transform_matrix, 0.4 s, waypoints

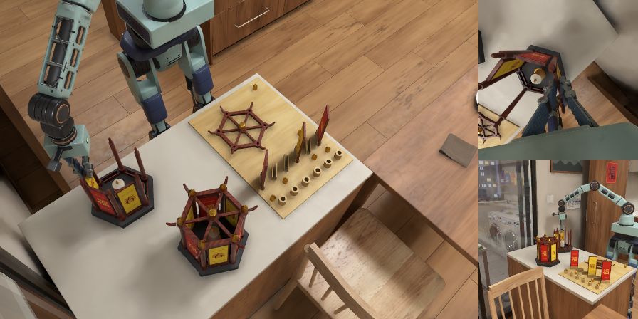R 354 -523 179, 0 0 -100, -54 -84 0, 10. Base. Camera 1043 -599 1190, -37 37 -85, 66 75 4
matrix: 0.840 -0.542 0.002 0.354 -0.542 -0.840 0.000 -0.523 0.002 -0.001 -1.000 0.179; gripper: 0.010
base: 0.000 0.000 0.000

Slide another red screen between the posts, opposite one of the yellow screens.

matrix: 0.840 -0.542 0.002 0.357 -0.542 -0.840 0.000 -0.516 0.001 0.000 -1.000 0.231
